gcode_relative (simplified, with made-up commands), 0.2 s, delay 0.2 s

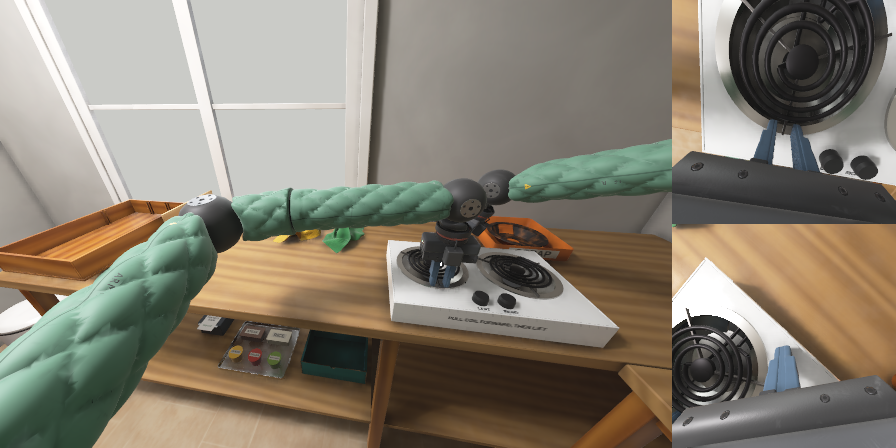R 613 -534 89, 30 17 -94, 50 -87 0, 0. L 482 -394 88, 0 -1 -100, -43 -90 1, 20. Base. Camera 148 -34 462, 85 -25 -46, -28 -96 0

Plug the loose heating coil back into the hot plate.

T1 G91 G1 X-5.2 Y-11.2 Z32.0 A-1.6 B0.0 C-1.9 S43.9
T2 G91 G1 X6.9 Y13.0 Z34.2 A-1.8 B-1.6 C0.0 S81.1
